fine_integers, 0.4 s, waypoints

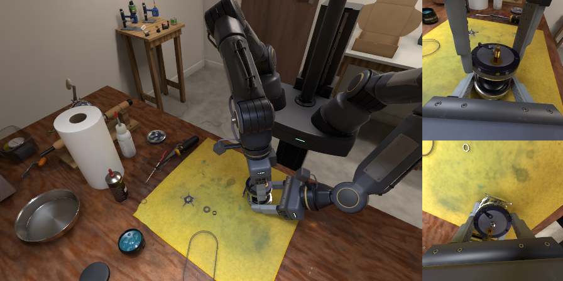R 529 39 71, -2 18 -98, -81 -59 -9, 69. L 527 52 21, 17 -84 -51, -98 -19 -2, 69. Base. Camera 912 147 594, -60 -41 -69, -56 83 0
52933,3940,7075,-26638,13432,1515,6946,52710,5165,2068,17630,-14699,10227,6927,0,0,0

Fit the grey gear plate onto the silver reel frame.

52967,3973,6111,-26666,13460,1521,5950,52678,5111,2180,17590,-14751,10240,5943,0,2,1
